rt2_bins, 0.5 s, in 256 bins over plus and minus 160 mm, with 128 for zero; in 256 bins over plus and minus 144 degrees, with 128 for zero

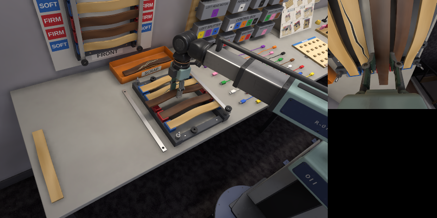R 258 -613 860, 5 14 -99, -1 99 14, 35. Base. Camera 726 -148 1517, -43 -47 -77, -84 53 14

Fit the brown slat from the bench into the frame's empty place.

0 126 128 125 129 128 128 254 128 128 128
